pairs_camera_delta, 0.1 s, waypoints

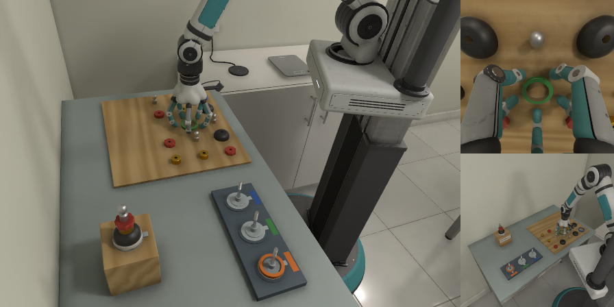R -135 -106 1114, -8 76 64, -56 50 -67, 73, tips 0 -44 147, 43 -14 146, 26 36 146, -27 37 146, -41 -14 146. Base. Camera 668, 8 -77 -64

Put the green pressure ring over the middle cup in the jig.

position x=+0 y=+2 z=+2 rotation rx=+0.0 ry=-0.3 rz=-0.3 grip=-8 thumb thumb_x=+0 thumb_y=+5 thumb_z=+0 index index_x=-4 index_y=+1 index_z=+0 middle middle_x=-2 middle_y=-3 middle_z=+0 ring ring_x=+3 ring_y=-3 ring_z=+0 little little_x=+2 little_y=+1 little_z=+0 | base forward=+0 left=+0 turn_left=+0.0
